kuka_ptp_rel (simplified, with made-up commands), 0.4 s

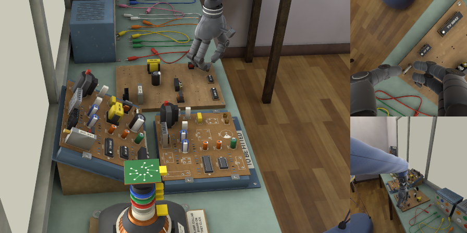R joints 104 48 -117 112 -72 3 99, 694 -293 799, -1 0 -100, 59 81 0, 23, tips 0 -27 159, 15 19 160, -15 19 160. Torso joints 604. Base. Camera 624 946 1591, 11 -76 -64, -99 -16 3

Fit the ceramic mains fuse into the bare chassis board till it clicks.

PTP_REL {A1 -0.06, A2 0.07, A3 -0.02, A4 -0.01, A5 0.04, A6 -0.06, A7 -0.07}
GRIP(14.7)
SET_thumb({thumb_x 0.0, thumb_y 4.2, thumb_z -0.6})
SET_index({index_x 0.0, index_y -2.3, index_z -0.6})
SET_middle({middle_x 0.0, middle_y -1.6, middle_z -0.7})
